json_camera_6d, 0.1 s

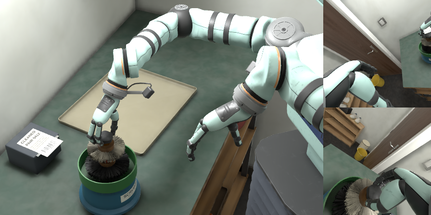R -143 76 1337, 0 76 65, -67 48 -56, 34, tips 13 17 104, 19 63 105, 4 65 105. L 103 77 997, -1 76 65, 95 -19 23, 81, tips 13 10 103, 18 -89 104, 3 -90 105. Base. Camera 1147, 0 -76 -64
{"right": {"position": [-0.143, 0.076, 1.337], "rotation": [0.739, 0.437, -0.512, -0.673, 0.484, -0.559], "gripper": 0.034, "thumb": [0.013, 0.017, 0.104], "index": [0.019, 0.063, 0.105], "middle": [0.004, 0.065, 0.105]}, "left": {"position": [0.103, 0.077, 0.997], "rotation": [-0.300, -0.617, 0.728, 0.954, -0.189, 0.232], "gripper": 0.081, "thumb": [0.013, 0.010, 0.103], "index": [0.018, -0.089, 0.104], "middle": [0.003, -0.090, 0.105]}, "base": [0.000, 0.000, 0.000]}

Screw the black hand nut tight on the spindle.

{"right": {"position": [-0.145, 0.077, 1.337], "rotation": [0.353, 0.609, -0.710, -0.936, 0.230, -0.268], "gripper": 0.019, "thumb": [0.016, 0.047, 0.093], "index": [0.017, 0.042, 0.099], "middle": [0.004, 0.052, 0.101]}, "left": {"position": [0.102, 0.078, 0.997], "rotation": [-0.300, -0.616, 0.728, 0.954, -0.189, 0.232], "gripper": 0.081, "thumb": [0.013, 0.010, 0.103], "index": [0.018, -0.089, 0.104], "middle": [0.003, -0.090, 0.105]}, "base": [0.000, 0.000, -0.001]}
